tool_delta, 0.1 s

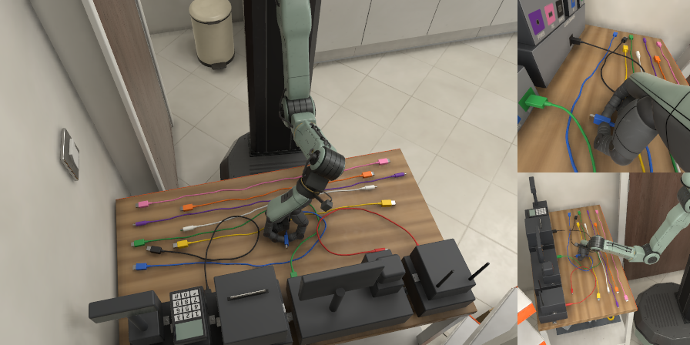R 60 1107 496, 11 91 -41, -99 12 0, 0, tips 22 43 128, 25 67 130, 8 54 76, -13 51 67. Base. Camera 1108, -1 84 55, 100 2 0

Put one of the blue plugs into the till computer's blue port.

R502501496497500499500t500499500i500501500m500500500r500500500
